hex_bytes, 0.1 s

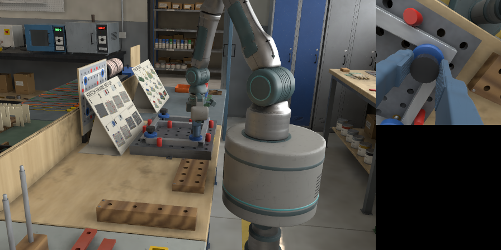R 49 502 1442, 1 100 0, 7 0 -100, 38. Base. Camera 598, 1 31 95, 100 -2 0

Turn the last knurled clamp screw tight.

7D07FA8017FF7FFACAB27800800800
